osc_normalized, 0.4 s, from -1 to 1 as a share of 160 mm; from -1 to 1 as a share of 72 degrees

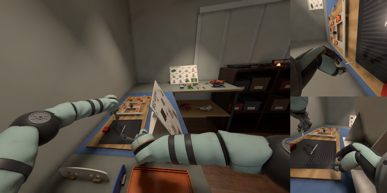R 619 192 45, 25 61 -75, 96 -24 12, 20, tips 12 23 105, 18 55 105, 4 56 105. L 793 429 71, 11 66 -74, -99 14 -1, 20, tips 13 -23 105, 18 -56 105, 3 -56 105. Base. Head 15 2. Camera 271 25 412, 90 26 -36, 24 -97 -9

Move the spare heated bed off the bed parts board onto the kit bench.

[0.000, 0.000, 0.000, 0.000, 0.000, 0.000, 0.52, 0.000, 0.000, 0.000, 0.000, 0.000, 0.000, 0.000, 0.000, 0.000, -0.003, 0.003, -0.144, 0.026, 0.006, -0.018, 0.52, 0.000, 0.000, 0.000, 0.000, 0.000, 0.000, 0.000, 0.000, 0.000, 0.000, 0.000, 0.000, 0.000, 0.000]
